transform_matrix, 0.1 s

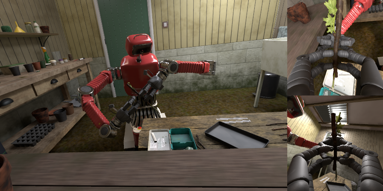R 665 -31 297, -28 75 60, 95 10 31, 19, tips 18 -18 130, 18 17 130, -18 17 131, -18 -17 131. L 666 -14 290, 28 -74 -61, -95 -12 -29, 6, tips 18 12 130, 18 -10 129, -18 -11 130, -18 14 130. Camera 1389 -2 594, -93 0 -37, 5 99 -11
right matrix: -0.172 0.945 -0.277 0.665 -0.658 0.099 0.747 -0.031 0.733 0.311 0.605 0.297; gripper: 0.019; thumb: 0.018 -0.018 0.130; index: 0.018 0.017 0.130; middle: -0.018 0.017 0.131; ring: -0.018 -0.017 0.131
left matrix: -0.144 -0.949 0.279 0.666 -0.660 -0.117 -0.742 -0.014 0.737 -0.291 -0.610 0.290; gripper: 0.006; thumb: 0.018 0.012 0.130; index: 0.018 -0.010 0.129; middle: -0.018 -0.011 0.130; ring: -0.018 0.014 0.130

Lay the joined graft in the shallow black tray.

right matrix: -0.172 0.945 -0.277 0.669 -0.658 0.099 0.746 -0.067 0.733 0.311 0.605 0.279; index: 0.018 0.017 0.131; ring: -0.018 -0.017 0.130
left matrix: -0.114 -0.951 0.287 0.663 -0.667 -0.141 -0.732 0.006 0.737 -0.274 -0.618 0.298; gripper: 0.000; thumb: 0.018 0.008 0.128; index: 0.018 -0.004 0.126; middle: -0.018 -0.004 0.126; ring: -0.018 0.004 0.125
